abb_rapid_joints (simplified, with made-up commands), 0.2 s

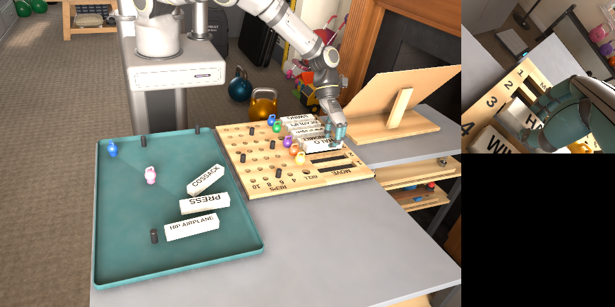R joints -34 68 32 70 94 -52 -77, 461 408 48, -1 -3 -100, 100 0 -1, 20, tips 13 22 104, 18 54 105, 4 55 105. Torso joints 515. Base. Camera 1096 -95 548, -76 26 -60, 29 96 5
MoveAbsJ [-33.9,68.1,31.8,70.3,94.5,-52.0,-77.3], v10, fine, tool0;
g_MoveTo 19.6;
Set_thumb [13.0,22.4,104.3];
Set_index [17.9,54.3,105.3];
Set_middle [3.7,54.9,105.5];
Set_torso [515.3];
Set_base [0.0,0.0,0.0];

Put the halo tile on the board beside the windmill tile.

MoveAbsJ [-34.2,68.8,31.5,70.0,94.0,-51.7,-76.7], v30, fine, tool0;
g_MoveTo 4.6;
Set_thumb [14.0,34.2,101.4];
Set_index [17.4,46.5,103.2];
Set_middle [3.7,51.7,104.2];
Set_base [-0.1,0.0,0.0];
